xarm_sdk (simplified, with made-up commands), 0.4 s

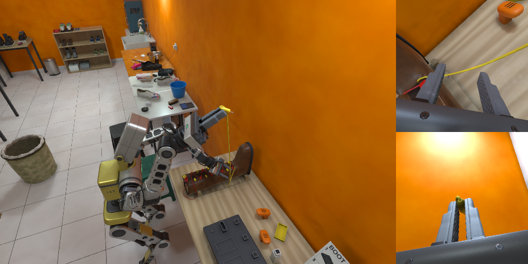R 424 -454 945, 78 -16 61, -21 -98 1, 11. L 638 -68 207, 74 -22 -64, -60 -65 -46, 48. Base. Camera 240 -953 1286, 18 77 -61, 97 -24 -1
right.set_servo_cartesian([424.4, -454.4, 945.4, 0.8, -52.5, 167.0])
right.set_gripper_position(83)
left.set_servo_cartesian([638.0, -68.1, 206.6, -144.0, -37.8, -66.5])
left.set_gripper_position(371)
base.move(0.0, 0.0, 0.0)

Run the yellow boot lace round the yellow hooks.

right.set_servo_cartesian([419.6, -461.6, 958.0, -0.3, -50.1, 167.4])
right.set_gripper_position(0)
left.set_servo_cartesian([643.7, -70.8, 205.6, -143.6, -37.4, -68.3])
base.move(-0.1, 0.0, 0.0)
